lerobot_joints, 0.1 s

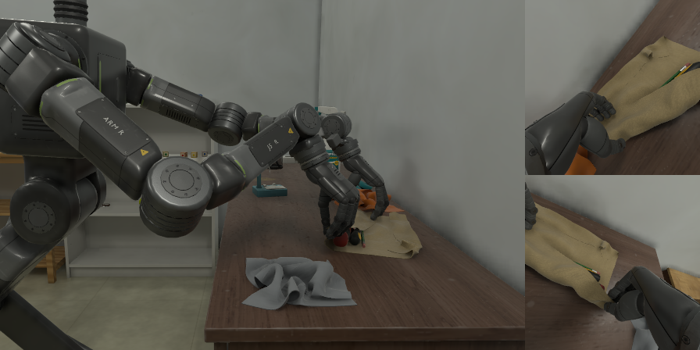R joints 52 20 -47 91 21 -99 67, 553 -133 846, -12 9 -99, 90 -42 -14, 0, tips 15 36 125, 20 51 126, 4 49 126, -13 47 122, -27 49 109. L joints 68 7 -53 45 48 -64 6, 667 71 827, -14 2 -99, -91 38 14, 50, tips 15 -15 125, 21 -79 125, 4 -80 125, -12 -80 121, -28 -82 109. Torso joints 276. Base. Camera 371 -942 1108, 5 98 -18, 100 -4 1
{"right_j1.pos": 51.7, "right_j2.pos": 20.1, "right_j3.pos": -46.9, "right_j4.pos": 91.1, "right_j5.pos": 21.4, "right_j6.pos": -99.1, "right_j7.pos": 66.5, "right_grip.pos": 0, "right_thumb_x.pos": 15.0, "right_thumb_y.pos": 36.1, "right_thumb_z.pos": 125.2, "right_index_x.pos": 20.0, "right_index_y.pos": 50.7, "right_index_z.pos": 125.7, "right_middle_x.pos": 4.2, "right_middle_y.pos": 48.6, "right_middle_z.pos": 126.0, "right_ring_x.pos": -12.6, "right_ring_y.pos": 46.6, "right_ring_z.pos": 121.9, "right_little_x.pos": -27.2, "right_little_y.pos": 49.2, "right_little_z.pos": 109.4, "left_j1.pos": 68.4, "left_j2.pos": 7.5, "left_j3.pos": -52.9, "left_j4.pos": 45.0, "left_j5.pos": 48.3, "left_j6.pos": -64.5, "left_j7.pos": 6.3, "left_grip.pos": 52, "left_thumb_x.pos": 15.0, "left_thumb_y.pos": -14.7, "left_thumb_z.pos": 124.5, "left_index_x.pos": 21.0, "left_index_y.pos": -79.3, "left_index_z.pos": 125.5, "left_middle_x.pos": 4.1, "left_middle_y.pos": -79.5, "left_middle_z.pos": 125.2, "left_ring_x.pos": -12.5, "left_ring_y.pos": -79.9, "left_ring_z.pos": 121.5, "left_little_x.pos": -27.8, "left_little_y.pos": -81.7, "left_little_z.pos": 109.5, "t1.pos": 276.4, "forward.pos": 0.0, "left.pos": 0.0, "turn_left.pos": 0.0}

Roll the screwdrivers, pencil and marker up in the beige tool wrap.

{"right_j1.pos": 51.7, "right_j2.pos": 20.1, "right_j3.pos": -46.9, "right_j4.pos": 91.1, "right_j5.pos": 21.4, "right_j6.pos": -99.1, "right_j7.pos": 66.5, "right_grip.pos": 1, "right_thumb_x.pos": 17.3, "right_thumb_y.pos": 60.4, "right_thumb_z.pos": 115.4, "right_index_x.pos": 19.4, "right_index_y.pos": 36.9, "right_index_z.pos": 120.2, "right_middle_x.pos": 4.9, "right_middle_y.pos": 41.6, "right_middle_z.pos": 122.5, "right_ring_x.pos": -12.6, "right_ring_y.pos": 47.3, "right_ring_z.pos": 121.8, "right_little_x.pos": -28.0, "right_little_y.pos": 49.4, "right_little_z.pos": 109.3, "left_j1.pos": 68.1, "left_j2.pos": 7.3, "left_j3.pos": -52.9, "left_j4.pos": 44.4, "left_j5.pos": 48.3, "left_j6.pos": -63.9, "left_j7.pos": 6.0, "left_grip.pos": 52, "left_thumb_x.pos": 15.1, "left_thumb_y.pos": -14.5, "left_thumb_z.pos": 124.5, "left_index_x.pos": 21.0, "left_index_y.pos": -79.4, "left_index_z.pos": 125.5, "left_middle_x.pos": 4.1, "left_middle_y.pos": -79.6, "left_middle_z.pos": 125.2, "left_ring_x.pos": -12.4, "left_ring_y.pos": -80.0, "left_ring_z.pos": 121.4, "left_little_x.pos": -28.0, "left_little_y.pos": -80.8, "left_little_z.pos": 109.8, "t1.pos": 276.4, "forward.pos": 0.1, "left.pos": -0.1, "turn_left.pos": 0.0}
